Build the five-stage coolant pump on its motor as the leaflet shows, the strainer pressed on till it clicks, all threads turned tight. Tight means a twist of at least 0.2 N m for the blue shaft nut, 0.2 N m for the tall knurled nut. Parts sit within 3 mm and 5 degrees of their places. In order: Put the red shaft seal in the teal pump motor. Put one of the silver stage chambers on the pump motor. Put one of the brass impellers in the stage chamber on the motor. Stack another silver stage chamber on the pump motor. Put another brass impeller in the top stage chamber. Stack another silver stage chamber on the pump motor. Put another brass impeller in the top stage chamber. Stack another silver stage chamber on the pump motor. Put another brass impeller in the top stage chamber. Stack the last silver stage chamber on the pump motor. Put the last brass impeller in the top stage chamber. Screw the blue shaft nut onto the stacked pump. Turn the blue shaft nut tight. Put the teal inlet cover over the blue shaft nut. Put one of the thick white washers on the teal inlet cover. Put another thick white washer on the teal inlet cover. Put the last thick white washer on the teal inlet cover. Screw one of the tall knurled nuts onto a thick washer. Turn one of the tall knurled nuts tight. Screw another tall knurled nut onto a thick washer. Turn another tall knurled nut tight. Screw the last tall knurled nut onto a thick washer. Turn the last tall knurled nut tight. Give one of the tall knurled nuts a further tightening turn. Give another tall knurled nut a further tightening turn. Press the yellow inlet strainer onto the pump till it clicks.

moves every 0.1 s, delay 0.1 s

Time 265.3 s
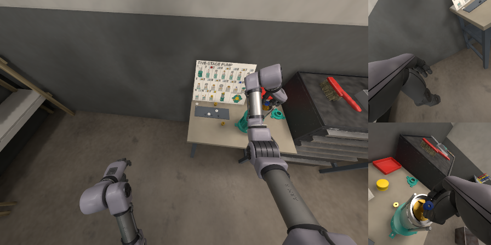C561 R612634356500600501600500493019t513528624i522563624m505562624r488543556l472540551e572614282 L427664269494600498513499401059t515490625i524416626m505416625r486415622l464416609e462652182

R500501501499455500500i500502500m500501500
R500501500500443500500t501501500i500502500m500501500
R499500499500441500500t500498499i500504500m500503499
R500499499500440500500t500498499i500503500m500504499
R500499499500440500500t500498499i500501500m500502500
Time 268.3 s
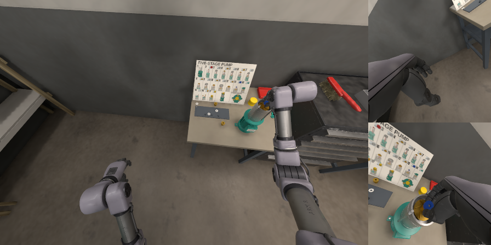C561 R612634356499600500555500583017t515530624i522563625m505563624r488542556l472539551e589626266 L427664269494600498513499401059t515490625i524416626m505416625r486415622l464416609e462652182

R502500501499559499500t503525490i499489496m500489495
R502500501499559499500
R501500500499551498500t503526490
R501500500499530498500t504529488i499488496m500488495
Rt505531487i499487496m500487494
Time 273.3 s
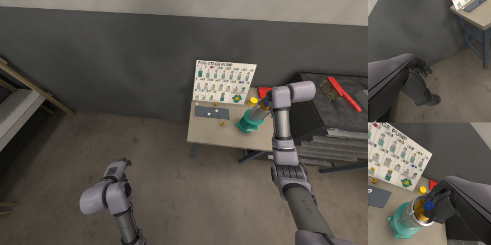C561 R612634356500600501552500585017t512531624i522563625m505563625r488543556l472540551e591626265 L427664269494600498513499401059t515490625i524416626m505416625r486415622l464416609e462652182

R501500501499541499500t509529488m500488495
R500500502499540500500t510530488i499488496
R501500502499540500500t511531487m500488495
R501500501499531499500
R500500502499521499500
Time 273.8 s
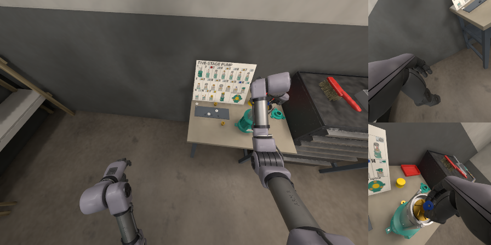C561 R612634355500600500595500530016t510531624i522562624m505562625r488543556l472540551e576621276 L427664269494600498513499401059t515490625i524416626m505416625r486415622l464416609e462652182

R501499501500496500500t513531487
hold
hold
hold
hold
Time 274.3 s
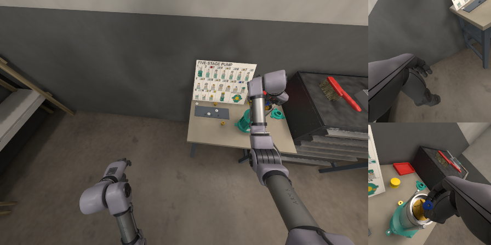C561 R612634355501600500596499530016t512530624i522563625m505561625r488543556l472540551e576622275 L427664269495600498513499401059t515490625i524416626m505416625r486415622l464416609e461652182

Rt512535484i499485495m500487494
Rt513538481i499483493m500485492
R500500502500501501500
R500499502500504501500t513539480
R500498502499508501500t513538481
R500498502499510501500
R500498502500510500500
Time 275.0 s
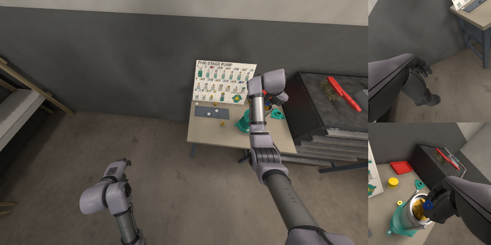C561 R612634355500600500598500521016t512531624i522563624m505561624r488543556l472540551e575620277 L427664269495600498513499401059t515490625i524416626m505416625r486415622l464416609e461652182

R500498502500507500500
R500498502500505500500t514538480i498482493
R500498502500504501500
R500498502500504501500
R501498503499504501500
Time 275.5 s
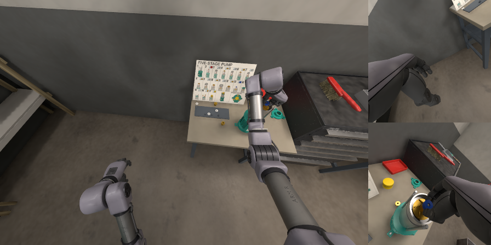C561 R612634355500600501599500512016t515531624i522564625m505561624r488543556l472540551e574619278 L427664268495600498513499401059t515490625i524416626m505416625r486415622l464416609e462652182

R501498503499504500500
R501498502500506500500
R501498502500508500500
R501498503500510501500
R501498503500510501500
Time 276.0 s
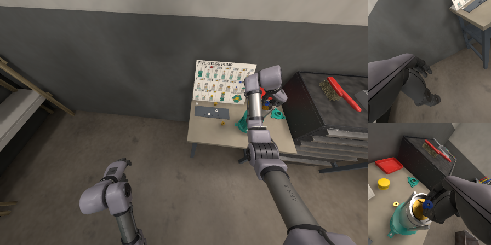C561 R612634355500600500600500500016t515531624i522564625m505561624r488543556l472540551e573616281 L427664269495600498513499401059t515490625i524416626m505416625r486415622l464416609e462652182

R501498502500508500500
R501498503500505500500
R501498503500504501500
R501498503500504501500
R501498503500504500500t510538481i498480492m500486494
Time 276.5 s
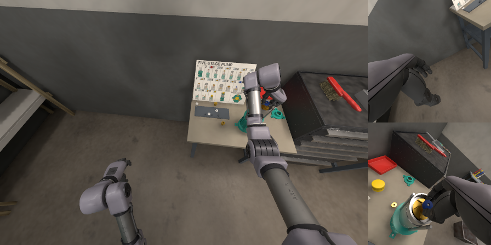C561 R612634355500600500600500491016t515531624i522564625m505560624r488543556l472540551e572614282 L427664268495600498513499401059t515490625i524416626m505416625r486415622l464416609e462652182

R501498502500503500500
hold
hold
R501499501500500500500
hold
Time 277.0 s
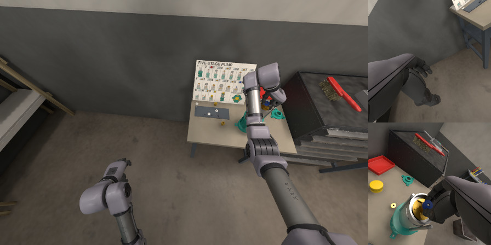C561 R612634355500600501599500489016t515531624i522564625m505561625r488543556l472540551e572614282 L427664269495600498513499401059t515490625i524416626m505416625r486415622l464416609e462652182

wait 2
Rt510533486i499483494m500488495
Rt504515496i499493498m500495498
Rt500499500i500501500m500500499
Rm500501500
Ri500501500m500501500
Rt501501499i500501500m500501500
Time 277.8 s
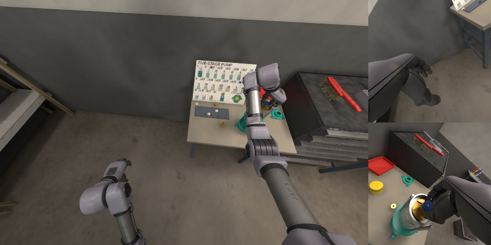C561 R612634355501600501599500488021t514528624i522565625m505562625r488543556l472540551e572614282 L427664269495600498513499401059t515490625i524416626m505416625r486415622l464416609e461652182

Rt501500499i500502500m500502500
Rt502495499i501506500m500507500r500499502l500499502
Rt502495500m500506500r500499505l500499504
Rr500497506l500498506
R499500500500499500500t500500501i500500501r500498506l500499505
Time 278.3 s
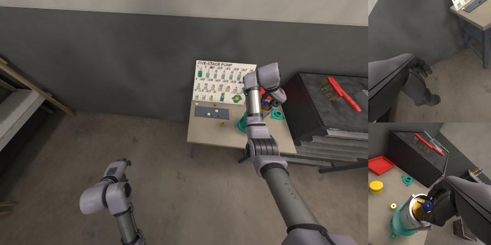C561 R612634355500600501599500488031t516523624i523571625m505568625r488541559l473539554e571614282 L427664269495600498513499401059t515490625i524416626m505416625r486415622l464416609e461652181

R500500501499485501500i500498501r500499505l500499504
R500500501499465501500i500498500
R501500500500454500500l500500502
R500500499500450500500r500500501
R499500500500449500500
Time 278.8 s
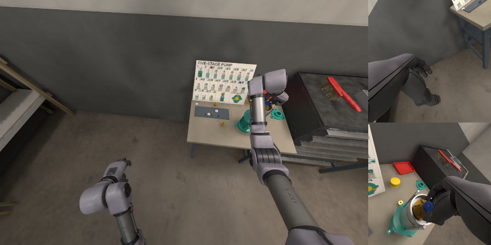C561 R612634355500600499589501546030t515524624i522569625m505569625r489540565l473538559e580624273 L427664269495600498513499401059t515490625i524416626m505416625r486415622l464416609e461652181

R499499500501452500500
R500499499501467501500
hold
R499500501500497501500
R499500501
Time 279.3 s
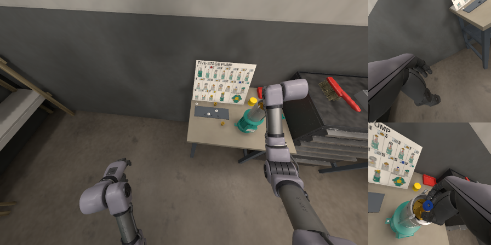C561 R612633355500600499557501582030t515524624i522569625m505569625r489540566l473538560e591626265 L427664269495600498513499401059t515490625i524416626m505416625r486415622l464416609e461652182

hold
hold
hold
Rt500503500i500498500m500498500
Rt500505500i500496500m500496500
Rt500505500i500496500
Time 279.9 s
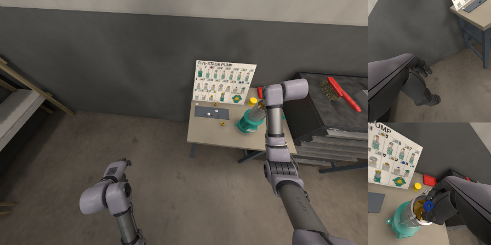C561 R612634355499600499557501582026t515527624i522567625m505567625r489540566l473538560e591626265 L427664269495600498513499401059t515490625i524416626m505416625r486415622l464416609e461652181

Rt500505500i500496500m500496500
Rt500504500i500501500m500499500
Rt500504499i500498500m500499500
Rt501519493i499490497m500492496r500501498l500500498
Rt503532486i499482494m500485493r500500497
R500500500500502500500t504532486i499482494m500484493r500500497l500500497
R501499500500506500500t504532485i499482493m500484493r500500497
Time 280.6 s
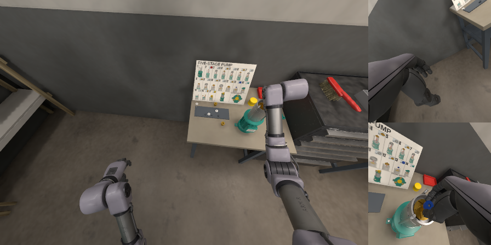C561 R612634355499600499557501582017t515532624i522565625m505564624r489540563l473538558e591626265 L427664269495600498513499401059t515490625i524416626m505416625r486415622l464416609e461652181

R501499501500509500500t505532485i498481493r500500497l500500498
R501500500500510500500t506536482i498480492m500482492r500500497l500500498
R501499500500511500500r500501497l500500498
R501499500500511499500r500501497l500500498
R501500500500511499500t508536482l500501498
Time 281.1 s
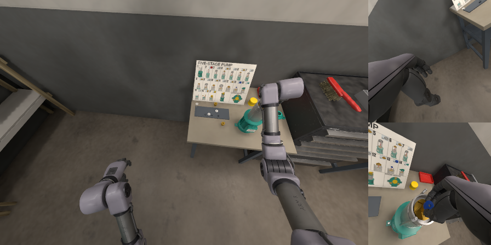C561 R612634355499600500570501571017t512532624i522564625m505564624r488541559l473538554e586626268 L427664269495600498513499401059t515490625i524416626m505416625r486415622l464416609e462652181

R501499500500511500500t509536482r500501498l500501498
R501499500500511500500
R501499500500511500500
R501500500500511500500t511536482r500501499l500501499
R501500500499511500500
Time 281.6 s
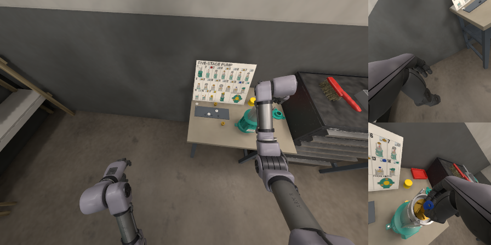C561 R612634355499600500581501558016t511532623i522564625m505564624r488542556l473539552e583625270 L427664269495600498513499401059t515490625i524416626m505416625r486415622l464416609e462652182

R501499500499510500500
R501499500500507500500t513537482l500501499
R501500500500505499500
R501500500500504499500
R501499500500504500500t514537481
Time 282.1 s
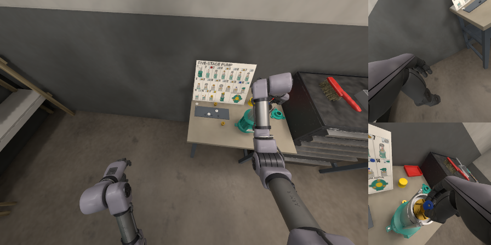C561 R612634355500600500589500546016t510532624i522564624m505563624r488543555l472540551e579624273 L427664269495600498513499401059t515490625i524416626m505416625r486415622l464416609e462652181

R501499500500505500500
R501500501500505500500
R501500501500504500500
R501499501500504500500t514538481
R500499501500505500500
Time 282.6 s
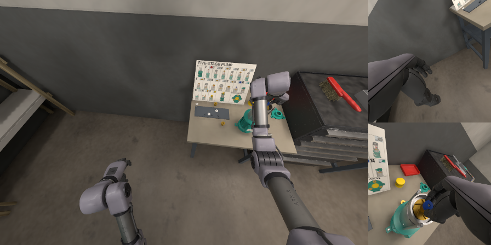C561 R612634355500600500591501540016t511532624i522564624m505563624r488543555l472540551e578623274 L427664269495600498513499401059t515490625i524416626m505416625r486415622l464416609e462652182

R500500501500505500500
R501500501500504500500t515538480m500484493
R501499501500504500500
R501499501500505500500
R500500501500505500500
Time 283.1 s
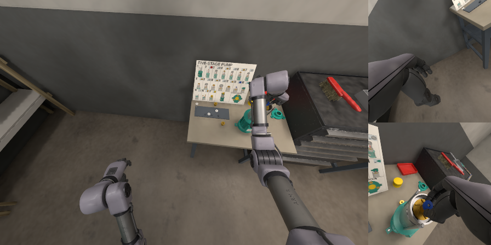C561 R612634355499600500594501534016t513531624i522564625m505562624r488543555l472540551e577622275 L427664269495600498513499401059t515490625i524416626m505416625r486415622l464416609e462652182

R500499501500498500500
hold
hold
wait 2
R500499501500500500500
hold
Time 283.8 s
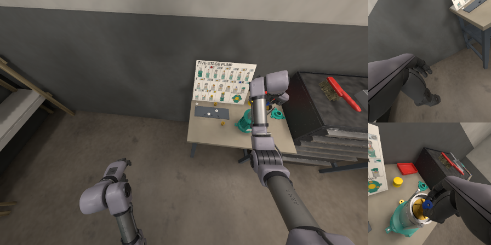C561 R612634355500600499593501536016t514532624i522564625m505562624r488543555l472540551e578622274 L427664269495600498513499401059t515490625i524416626m505416625r486415622l464416609e461652182

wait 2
Rt509524490i499487496m500491496
Rt501504499i500498499m500498499
Rt500499500i500501500m500501500
hold
Rt501500500i500501500m500501500
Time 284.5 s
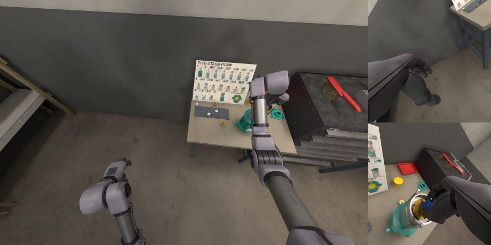C561 R612633355500600499593501536021t514529624i522566625m505564625r488543555l472540551e578622274 L427664269495600498513499401059t515490625i524416626m505416625r486415622l464416609e461652182

Ri500501500
Rt501497500i500504500m500504500
Rt502493499i501507500m500508500r500498504l500498503
Ri500505500r500497506l500499504
Rt500497500m500503500r500497507l500499504
Ri500499501r500499506l500499505
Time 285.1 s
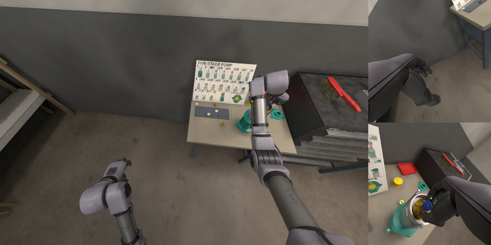C561 R612633355500600499593501536035t515522624i523572625m505572625r489540561l473539554e577622275 L427664269495600498513499401059t515490625i524416626m505416625r486415622l464416609e461652181

Rm500499501
Ri500498500r500501502l500499503
Rl500499502
Rr500500501
R500499500
R501495501500501500500
R501490501
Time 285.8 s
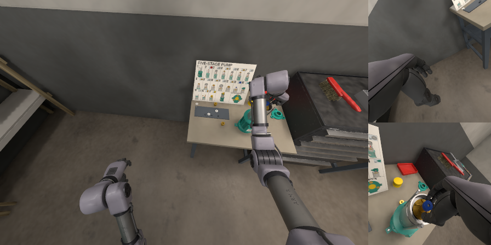C561 R612633355500600499593501536033t515522624i523570625m505571626r489540566l473537559e577622275 L427664269495600498513499401059t515490625i524416626m505416625r486415622l464416609e461652181

R500487501
R500487500
R500489500
R500492500
hold
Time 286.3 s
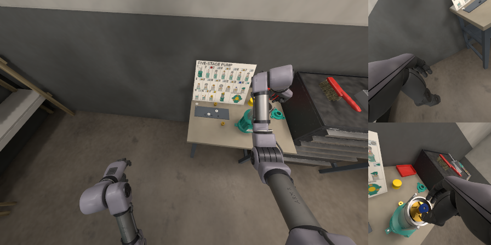C561 R612627355499600499594501535033t515522624i523570625m505571626r489540566l473537559e577619277 L427664269495600498513499401059t515490625i524416626m505416625r486415622l464416609e461652181

hold
hold
B500498500
B501490500
B503477500
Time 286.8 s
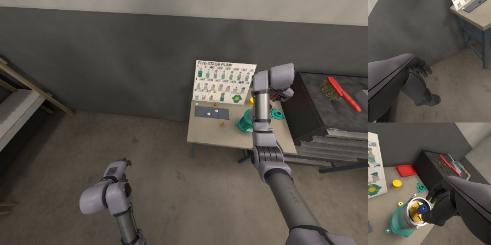C561 R612627355499600499594501535033t515522624i523570625m505571626r489540566l473537559e577619277 L427664269495600498513499401059t515490625i524416626m505416625r486415622l464416609e462652181

B505463500
B506452500
B507444500
B507438500
B508436500
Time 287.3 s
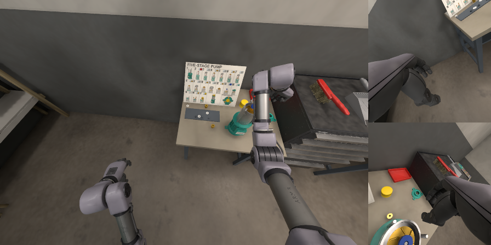C561 R619628358500600499594501534033t515522624i523570625m505571626r489540566l473537559e584620280 L434665272495600498512499401059t515490625i524416626m505416625r486415622l464416609e468653185

B508438500
B507443500
B506450500
B505458500
B504470500
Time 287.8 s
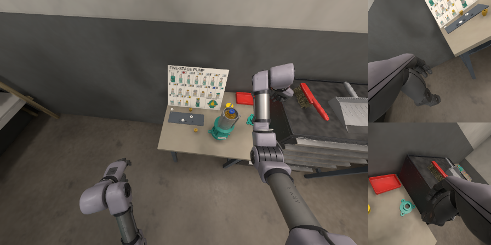C561 R617627355500600499594501534033t515522624i523570625m505571626r489540566l473537559e579619277 L431664271495600498511499401059t515490625i524416626m505416625r486415622l464416609e462652182

B502484500
hold
hold
hold
hold
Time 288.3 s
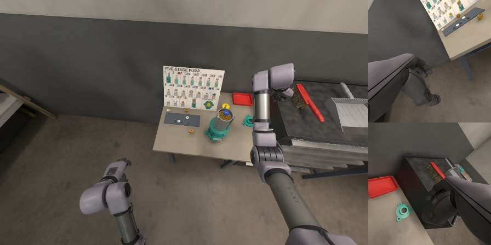C560 R612626357499600499594501534033t515522624i523570625m505571626r489540566l473537559e577618279 L427663271494600498512499401059t515490625i524416626m505416625r486415622l464416609e461651184

hold
hold
hold
R501502501500498500500t500497500i500504500m500504499
R502505502500495500500t500493500i501508500m500508499
R503509503500491500500t500490500i501510500m500510500
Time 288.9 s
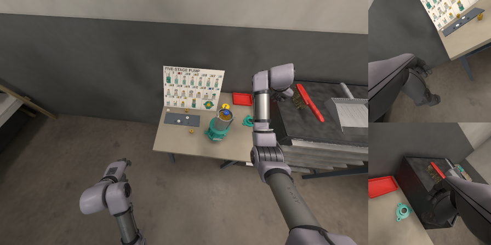C560 R613626357500600499593501536037t515521624i523573625m505573625r489540566l473537559e578619278 L427663271495600498512499401059t515490625i524416626m505416625r486415622l464416609e461651184

R504512503500488500500t500489500i501511500m500511500
R505514504501485500500
R506516505501483500500m500504500
R507518506500482500500
R507518506500481500500
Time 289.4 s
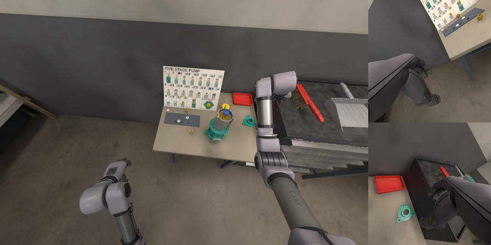C560 R615634359500600499581501559061t515509624i524585625m505585625r489540566l473537559e584623273 L427663271495600498512499401059t515490625i524416626m505416625r486415622l464416609e461651184

R507518506501482500500
R507518506501481500500
R506518506501482500500
R506517506501482500500
R506518506500484500500
